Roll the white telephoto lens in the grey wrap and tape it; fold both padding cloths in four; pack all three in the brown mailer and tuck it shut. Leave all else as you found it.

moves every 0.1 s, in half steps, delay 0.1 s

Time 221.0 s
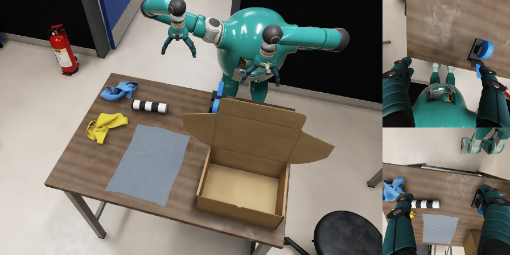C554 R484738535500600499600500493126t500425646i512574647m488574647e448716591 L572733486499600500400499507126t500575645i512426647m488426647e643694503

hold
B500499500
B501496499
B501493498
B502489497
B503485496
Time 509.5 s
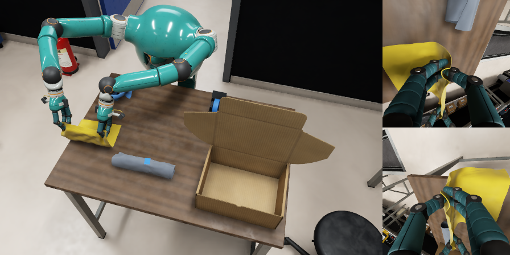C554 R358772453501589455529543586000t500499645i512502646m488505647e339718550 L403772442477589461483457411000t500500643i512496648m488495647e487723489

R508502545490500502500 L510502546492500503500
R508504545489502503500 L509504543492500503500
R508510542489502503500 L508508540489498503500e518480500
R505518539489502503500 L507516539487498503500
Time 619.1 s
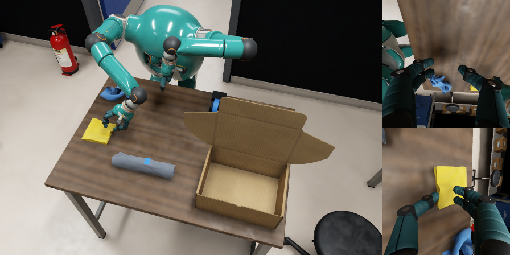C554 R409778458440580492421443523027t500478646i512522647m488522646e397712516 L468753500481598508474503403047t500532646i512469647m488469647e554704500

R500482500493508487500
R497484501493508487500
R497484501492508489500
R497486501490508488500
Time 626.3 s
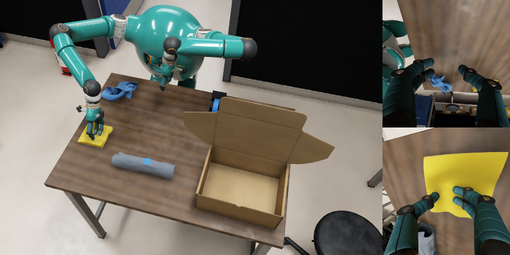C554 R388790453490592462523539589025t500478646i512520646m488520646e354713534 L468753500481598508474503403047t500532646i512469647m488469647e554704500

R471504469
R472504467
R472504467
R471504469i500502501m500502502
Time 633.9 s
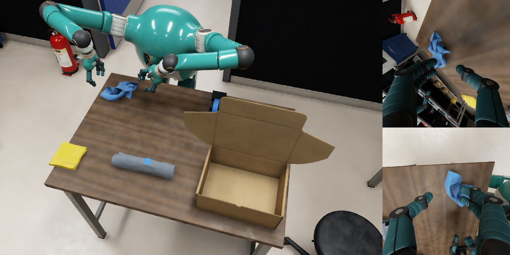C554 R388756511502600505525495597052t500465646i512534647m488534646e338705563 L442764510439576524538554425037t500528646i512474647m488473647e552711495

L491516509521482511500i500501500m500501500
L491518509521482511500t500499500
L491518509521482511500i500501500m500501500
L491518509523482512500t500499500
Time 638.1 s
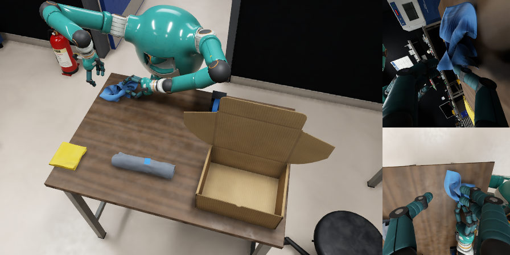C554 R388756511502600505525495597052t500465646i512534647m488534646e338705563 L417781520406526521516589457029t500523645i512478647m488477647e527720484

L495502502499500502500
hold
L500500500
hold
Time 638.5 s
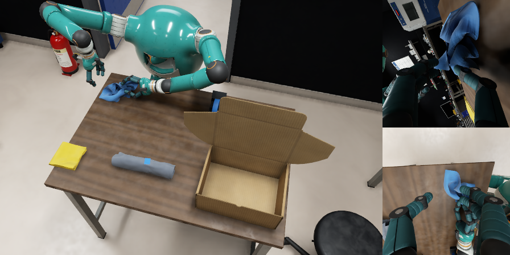C554 R388756511502600505525495597052t500465646i512534647m488534646e338705563 L416781520406526521515589457029t500523645i512478647m488477647e525721484

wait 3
L501494503
L500490504e495482504
L499490506e491482504
L496496507e490490502
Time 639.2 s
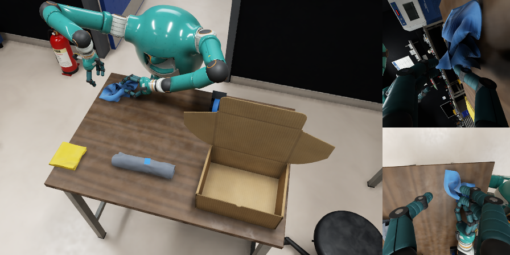C554 R388757511502600505525495597052t500465646i512534647m488534646e338705563 L416780520406526521515589457029t500523645i512478647m488477647e525719484

L492500507e487496500
L487502507e483500498
hold
L497500501
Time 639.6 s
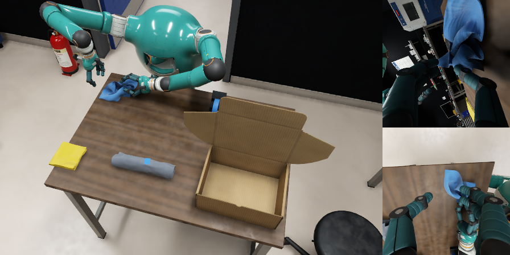C554 R388756511502600505525495597052t500465646i512534647m488534646e338705563 L414780522406526521515589457029t500523645i512478647m488477647e522718485

hold
hold
hold
Lt500496500i500505500m500505500
Lt500495500
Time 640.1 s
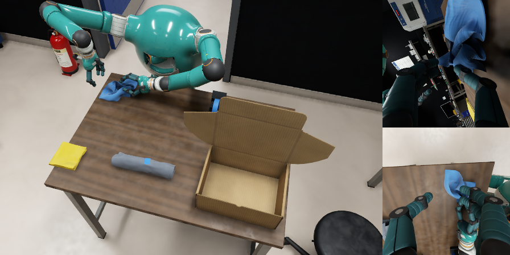C554 R388757511502600505525495597052t500465646i512534647m488534646e338705563 L414780522406526521515589457029t500523645i512478647m488477647e522718484

Lt500495500i500506500m500505500
Lt500495500i500506500m500506500
Lt500495500i500506500m500505500
Lt500495500i500506500m500506500
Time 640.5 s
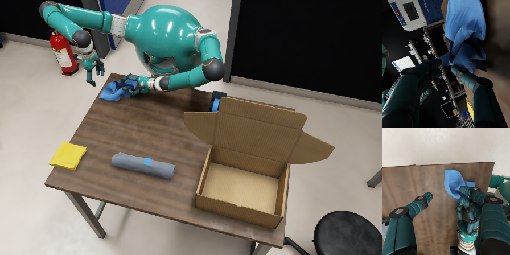C554 R388757511502600505525495597052t500465646i512534647m488534646e338705563 L414780522406526521515589457016t500517645i512484647m488484647e522718484

Lt500495500i500506500m500506500
Lt500495500i500506500m500506500
Lt500495500i500506500m500506500
Lt500495500i500506500m500506500
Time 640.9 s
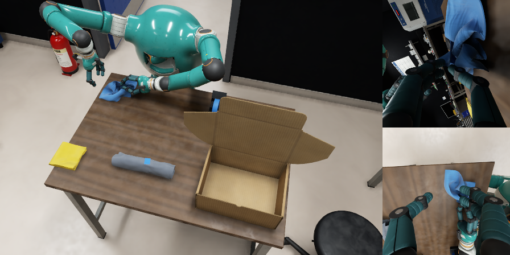C554 R388756511502600505525495597052t500465646i512534647m488534646e338705563 L414780522406526521515589457005t500512645i512490647m488490647e522718484

Lt500495500i500506500m500506500
Lt500495500i500506500m500506500
Lt500495500m500506499
Lt500494499
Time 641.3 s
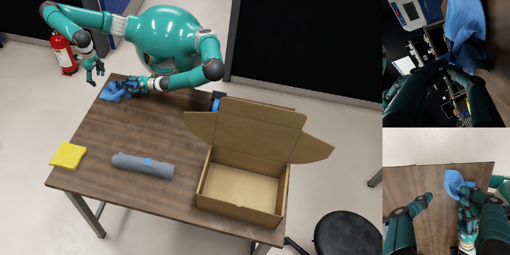C554 R388757511502600505525495597052t500465646i512534647m488534646e338705563 L414780522406526521515589457000t500507646i512495648m488496647e522718484

Lt500492496i500508496m500506497
Lt500483491i500517492m500513494
Lt500475484i500523487m500520489
Lt500474483i500524486m500521488
Lt500475484i500522487
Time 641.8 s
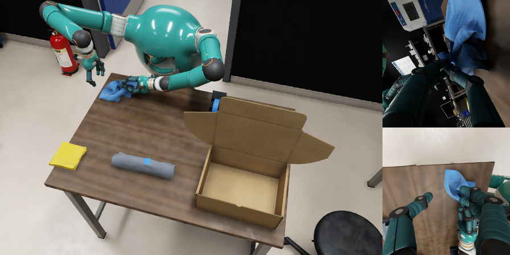C554 R388757511502600505525495597052t500465646i512534647m488534646e338705563 L414780522406526521515589457000t500504645i512498647m488500646e522718484

hold
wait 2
L500496500498500499500
L501490498499500497500
L502484496
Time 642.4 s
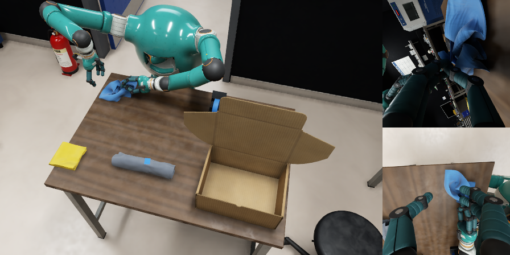C554 R388757511502600505525495597052t500465646i512534647m488534646e338705563 L414780522406526521515589457000t500503645i512498647m488501646e522717485

L502480496499500497500
L504474497498500495500
L505470496498500495500
L504468493498500495500e516464517
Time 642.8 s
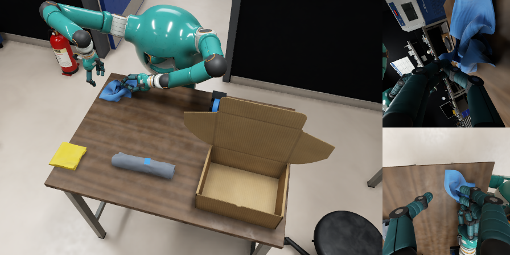C554 R388757511502600505525495597052t500465646i512534647m488534646e338705563 L415775521406529520517588456000t500503645i512498647m488501646e524713486

L503470495499500493500
L502472496
L502476496499500497500
L502482496499500497500
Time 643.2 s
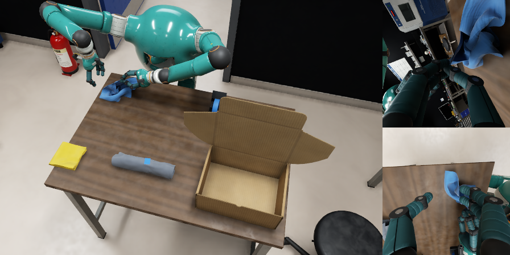C554 R388757511502600505525495597052t500465646i512534647m488534646e338705563 L415769521408532520521587455000t500503645i512498647m488501646e527706490

L502488496499500497500
L501494498
hold
hold
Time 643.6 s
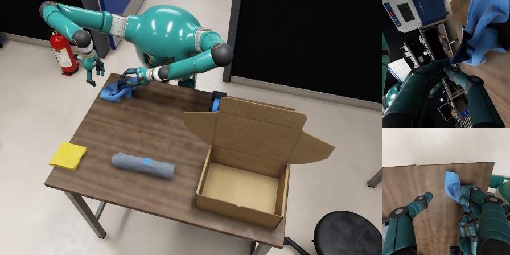C554 R388756511502600505525495597052t500465646i512534647m488534646e338705563 L416766520408534520522586455000t500503645i512498647m488501646e529704491

hold
hold
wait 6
R498500499 L501496498498502499500
R497498496499500497500t500501500 L503492499496502498500
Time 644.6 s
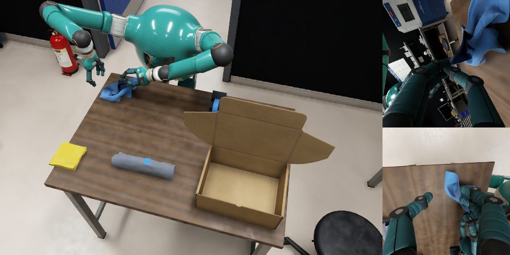C554 R388757511502600505525495597052t500465646i512534647m488534646e338705563 L416766520408534520522586455000t500503645i512498647m488501646e529704491

R495498493496500494500 L504488497494502495500
R493498492495500493500i500499500 L506484496492502494500
R491498491495500493500m500499500 L507478495490504493500
R492496489494502490500m500500501 L510476494487504491500
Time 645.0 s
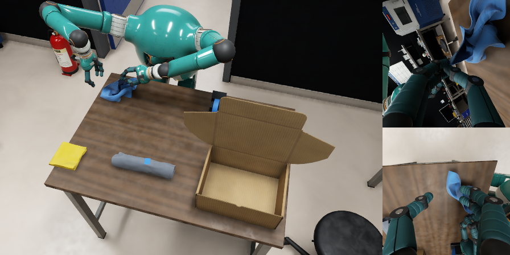C554 R387756509505600503525496597052t500465646i512534647m488534646e337706565 L417763519410538520524584451000t500503645i512498647m488501646e531701493

R491496486493502487500t500504499i500497499m500497500 L511470492485506490500
R489498486491500486500t500502500i500498500 L512468490483506489500
R490498484491500486500t500506499i500495499m500496499 L513466489481506488500
R489496486491502486500t500501500i500499500m500498500 L512468490481506488500
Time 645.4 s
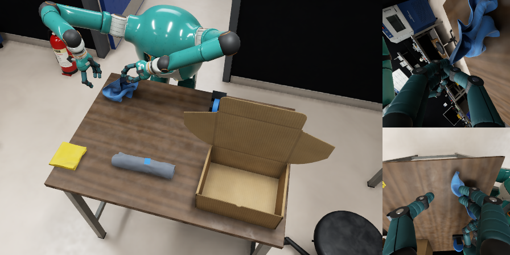C554 R385755506514599497525499597047t500467645i512532646m488532647e335708568 L419757518413546519528576442000t500503645i512498647m488501646e535695498

R489496486491502486500t500504500i500497500m500497500 L512468490481506488500
R491498486491502486500t500500501i500500501m500500501 L512468490483506489500e518492514
R495498488491500486500m500499500 L511468488484506487500e517500506
R496498487491500486500t500501500i500499500 L511470488482506486500e514502503
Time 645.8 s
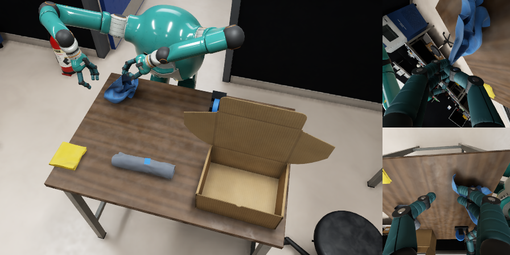C554 R383755503525596490527503596042t500470646i512529647m488530647e332710572 L422750515419557515532563430000t500504645i512498647m488501646e539691502

R495498488491502486500t500500499i500499500m500499500 L511470488481506488500e511504501
R494498490491502486500t500501500 L511470488483506489500e510506498
R496500491491502486500i500499500m500498500 L512470486483506489500e506508496
R497500492491502486500 L512472486481506488500e504506497
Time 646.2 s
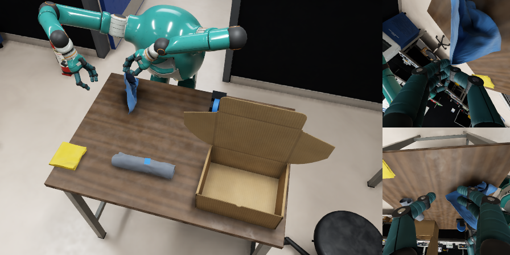C554 R382754500534593484528507596041t500471645i512529647m488529647e331713575 L425743513426566511534551421000t500504645i512498647m488501646e542692503

R499500493494502486500 L512472486481506488500e499504497
R499500493496504487500i500499500 L512472486483508489500e497504496
R500500491497504489500 L512472486483508489500e494504495
R504502493498504490500 L512472486482506486500e492502494
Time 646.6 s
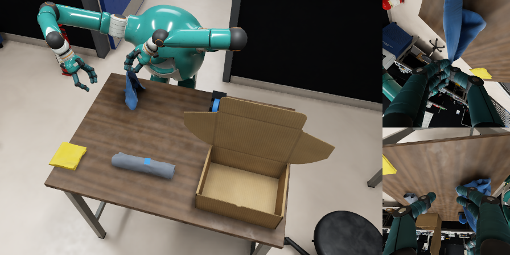C554 R382754498543588479531508595040t500471646i512528647m488528647e329715578 L428737509432573505533537413000t500504645i512499647m488501646e542693502

R504502493499504488500 L511472483482506486500e490504493
R505502496497504487500t500501500m500499500 L512472481483506489500e490504493
R505500494497504487500 L512474481483506489500e490504493
R508500493497504489500 L514472482481506488500e486502493
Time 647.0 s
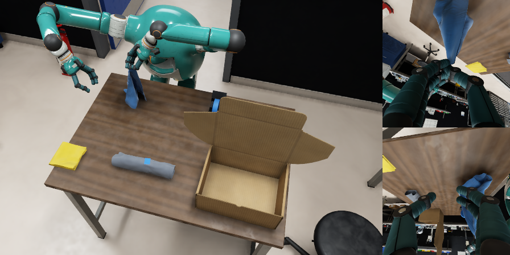C554 R383754497550584476534507594039t500471646i512528647m488528647e329716580 L431731506439580498532522408000t500504645i512499647m488501646e540694501

R508502493498504490500 L512474481481506488500e484504492
R510500494497504487500i500499500 L512474481481506488500e483502494
R509500496497504487500 L513476480482506486500
R511500497497504487500 L513474480482506486500
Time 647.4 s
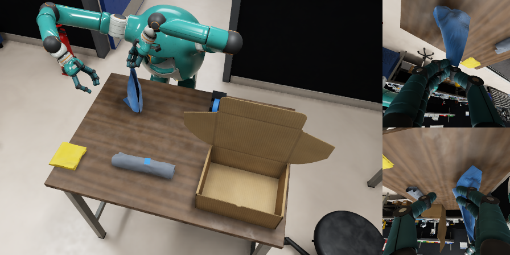C554 R385754495556579473537505593038t500472646i512527647m488527647e328717580 L434726502447584489529506404000t500504645i512499647m488501646e538695499

R512500495497504489500 L510474480483506489500e486494502
R512502495497504489500t500501500m500499500 L510476480483506489500e485502494
R512502495499504488500 L511478479481506488500e486498497
R512500495499504488500 L509478478481506488500
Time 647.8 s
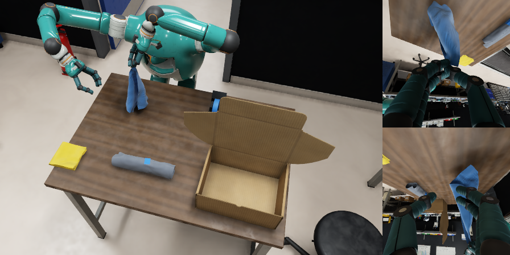C554 R388754494561573470540504591038t500472646i512527647m488527647e328718582 L437721497454587481524492403000t500504645i512499647m488501646e534694499

R511502497497504487500 L509478478481506488500t500480487i500515491e486494502
R511500497497504487500i500499500 L509480478481506488500i500512493m500517490e482500495
R513500496497504489500 L508482480484506487500e483498498
R513502496497504489500 L508482480484506487500t500507503i500489504m500494502
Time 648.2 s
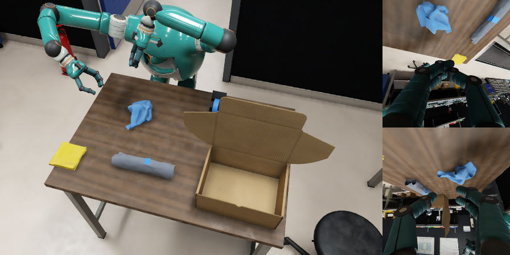C554 R390754494566568468543501590037t500473646i512527647m488526647e327719583 L439717493460587472519478404000t500499643i512507643m488502645e531693499

R513502497497506489500 L508482480481506488500
R513500497496506491500t500501500m500499500 L507482479481506488500
R513502497494504490500 L507484479481506488500t500505502
R514502498494504490500 L507484479483508489500t500506502i500492503m500497500
